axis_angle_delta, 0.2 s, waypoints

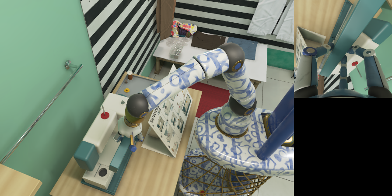R 541 219 321, 26 -9 -96, 94 -22 28, 30, tips 0 -34 147, 14 11 143, -14 11 143. Base. Camera 391 650 1102, 9 -63 -77, -99 -13 -1

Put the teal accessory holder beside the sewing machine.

position: 0.4 2.9 -5.2; rotation: 0.40 0.91 -0.02 2.9; gripper: 1.5; thumb: 0.0 2.1 -0.8; index: 0.1 -1.2 -0.2; middle: -0.1 -1.3 -0.2
base: 0.0 0.0 0.0
